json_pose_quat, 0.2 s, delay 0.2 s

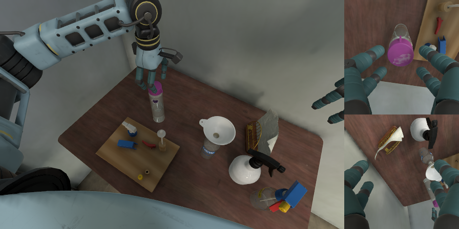R 402 -267 358, 3 17 -98, -77 63 9, 92, tips 19 -54 131, 19 54 131, -19 54 131, -19 -54 131. L 466 164 237, 0 0 -100, -99 15 0, 48, tips 19 32 131, 19 -32 131, -19 -32 131, -19 32 131. Base. Head 14 58. Camera 120 16 626, 51 13 -85, 24 -97 0
{"right": {"position": [0.402, -0.267, 0.358], "rotation": [0.049, -0.422, 0.903, 0.072], "gripper": 0.092, "thumb": [0.019, -0.054, 0.131], "index": [0.019, 0.054, 0.131], "middle": [-0.019, 0.054, 0.131], "ring": [-0.019, -0.054, 0.131]}, "left": {"position": [0.466, 0.164, 0.237], "rotation": [0.003, 0.652, -0.758, 0.001], "gripper": 0.048, "thumb": [0.019, 0.032, 0.131], "index": [0.019, -0.032, 0.131], "middle": [-0.019, -0.032, 0.131], "ring": [-0.019, 0.032, 0.131]}, "base": [0.000, 0.000, 0.000], "head": [0.245, 1.011]}

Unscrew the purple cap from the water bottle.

{"right": {"index": [0.019, 0.055, 0.131], "ring": [-0.019, -0.055, 0.131]}, "left": {"position": [0.466, 0.163, 0.213], "rotation": [0.003, 0.658, -0.753, 0.000]}}
